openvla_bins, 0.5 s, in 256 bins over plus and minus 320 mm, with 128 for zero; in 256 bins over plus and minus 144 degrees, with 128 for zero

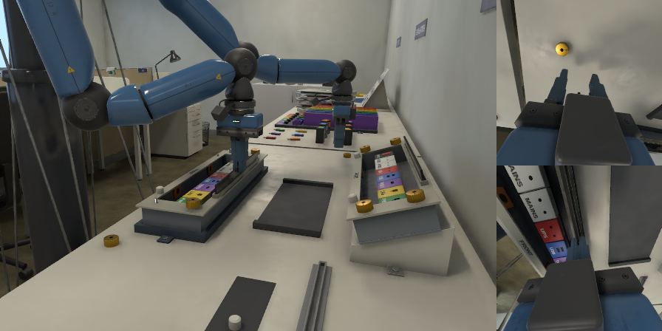R -20 2 874, -1 96 27, 96 9 -28, 3. L 295 -76 1241, -1 96 27, -18 26 -95, 44. Base. Camera 1118, 2 -96 -27

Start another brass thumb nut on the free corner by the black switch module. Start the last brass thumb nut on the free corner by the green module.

128 128 128 128 128 128 42 128 128 128 128 128 128 118 128 128 128
